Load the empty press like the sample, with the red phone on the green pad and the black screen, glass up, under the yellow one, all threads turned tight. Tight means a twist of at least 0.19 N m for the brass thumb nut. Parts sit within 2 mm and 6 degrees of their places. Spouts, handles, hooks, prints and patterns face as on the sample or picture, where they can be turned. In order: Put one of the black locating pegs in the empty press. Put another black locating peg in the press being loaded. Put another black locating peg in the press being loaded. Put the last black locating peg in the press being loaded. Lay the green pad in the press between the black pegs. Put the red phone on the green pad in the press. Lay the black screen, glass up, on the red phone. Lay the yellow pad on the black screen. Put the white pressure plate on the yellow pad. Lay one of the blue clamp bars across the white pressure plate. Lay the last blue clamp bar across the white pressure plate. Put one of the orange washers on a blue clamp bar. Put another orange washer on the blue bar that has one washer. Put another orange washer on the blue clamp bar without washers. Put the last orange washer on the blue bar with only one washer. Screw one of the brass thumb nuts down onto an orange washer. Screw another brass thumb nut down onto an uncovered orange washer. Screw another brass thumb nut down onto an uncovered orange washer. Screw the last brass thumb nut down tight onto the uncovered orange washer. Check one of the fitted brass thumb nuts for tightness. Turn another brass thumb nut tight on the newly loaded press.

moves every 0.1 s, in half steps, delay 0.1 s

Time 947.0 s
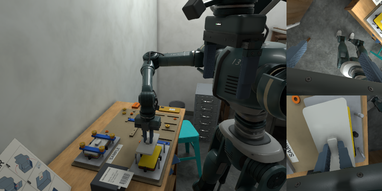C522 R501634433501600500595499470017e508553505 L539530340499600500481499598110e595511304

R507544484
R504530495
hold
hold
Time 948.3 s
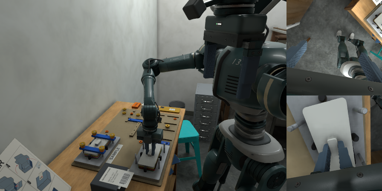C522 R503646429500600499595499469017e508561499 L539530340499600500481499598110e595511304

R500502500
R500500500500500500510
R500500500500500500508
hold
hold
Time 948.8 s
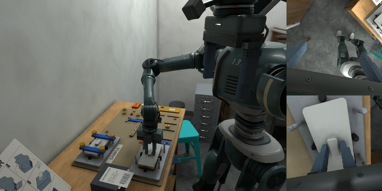C522 R503646429500600499595499469025e508562499 L539530340499600500481499598110e595511304

R500496500
R498478505
R496460514500498500509
R492456539500488500500
R485464566502476499500
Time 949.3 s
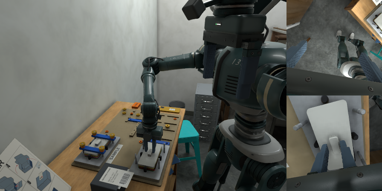C522 R502640431500600499596499471033e508557503 L539530340499600500481499598110e595511304

R481472591502462499500e523468577
R478480602500452500500e532468585
R476486608500448500500
R475492611502446499500
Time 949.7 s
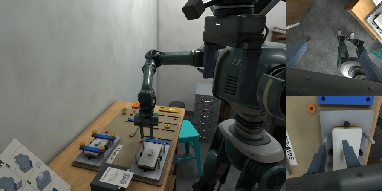C522 R498635448500600499600500495034e513552517 L539530340499600500481499598110e595511304

R475496611502446499500
R475498611502446499500
R477500610502448499500
R476502608500448500500
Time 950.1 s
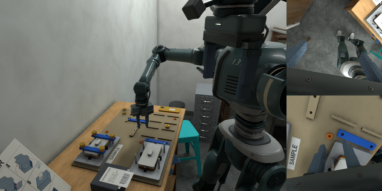C522 R493634472500600500594500534034e524549534 L539530340499600500481499598110e595511304

R475504611500446500500
R475506611502444499500
R474508609502446499500
R474512609503446501500e536496528
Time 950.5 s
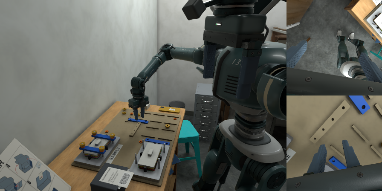C522 R487635499501600500571500571034e538549547 L539530340499600500481499598110e595511304

R478516600501448502500
R481516584500452500500
R486518561502464499500
R489518538500476500500
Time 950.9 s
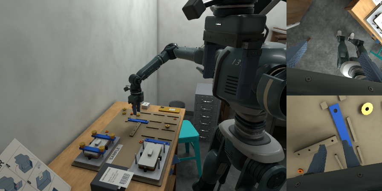C522 R483638517500600500544500590034e542549550 L539530340499600500481499598110e595511304

R495512519500488500500
hold
hold
hold
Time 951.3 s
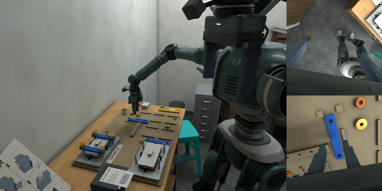C522 R482640523500600500534500594034e542550550 L539530340499600500481499598110e595511304

hold
R502522499
R504544500
R505556502
R503554501
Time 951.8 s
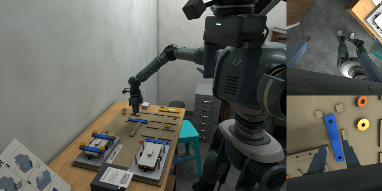C522 R482645522500600500534500594034e541552549 L539530340499600500481499598110e595511304

R502546499
R502534499
R500518500
hold
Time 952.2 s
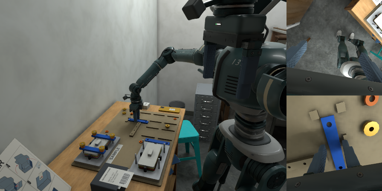C522 R483655522500600500534500594034e538555547 L539530340499600500481499598110e595511304

R500504500497498499500
hold
R500504500500500500500
hold
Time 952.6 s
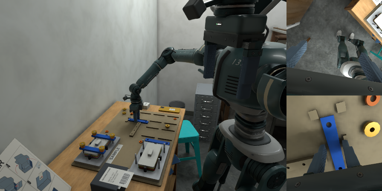C522 R483655522500600499534500594034e538555547 L539530340499600500481499598110e595511304

hold
R500502500
R500500500498500501485
hold
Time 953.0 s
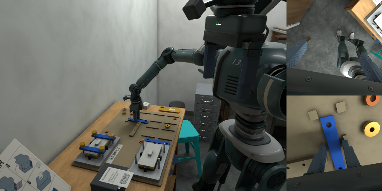C522 R483655522500600500534500594034e538555546 L539530340499600500481499598110e595511304

R499500498
hold
R499498498
R501482493
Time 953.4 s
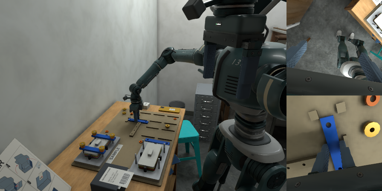C522 R483655522500600500534500594023e538555547 L539530340499600500481499598110e595511304

R503466480e502482503
R507458455
R511460430
R514464411
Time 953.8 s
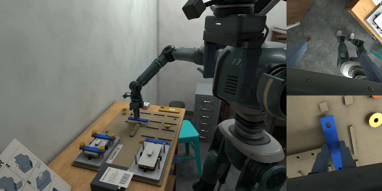C522 R484647513500600500534500594023e538552547 L539530340499600500481500598110e595511304

R515466402
R515468397500498500500
R516472399e462492469
R516472399e454488459
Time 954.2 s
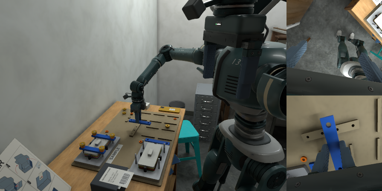C522 R487641495500600500533500594023e533551544 L539530340499600500481499598110e595511304

R515474397
R517474396
R517476396
R517478396498498501500
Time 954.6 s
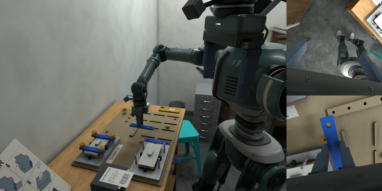C522 R491635470500600500533500594023e521549531 L539530340499600500481499598110e595511304

R516480394
R515482397e457494423
R516482394e457492416
R514484395
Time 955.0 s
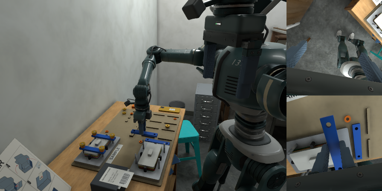C522 R494631450500600500532500595023e514548519 L539530340499600500481500598110e595511304

R517488396
R516492406500498500500
R512496420
R508506445
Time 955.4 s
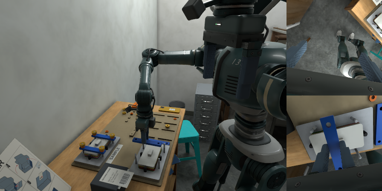C522 R498629427500600500531500595023e506549497 L539530340499600500481499598110e595511304

R506514467
R502512487
R500504496
hold
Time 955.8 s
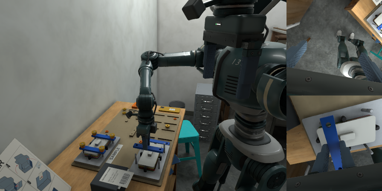C522 R498631422500600500531500595023e506551492 L539530340499600500481499598110e595511304

hold
R496506489
R493512479
R493518476
R496522484498498501500
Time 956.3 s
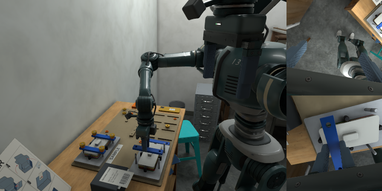C522 R498632420500600500531500595023e505552490 L539530340499600500481499598110e595511304

R498532492
R499538498
R500536500
R500526500
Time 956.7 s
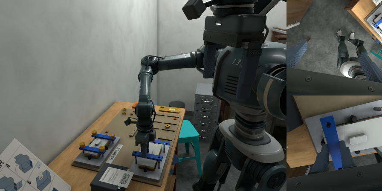C522 R497639418500600499531501595023e506556487 L539530340499600500481499598110e595511304

R502522499
R502518499
R500510500
hold
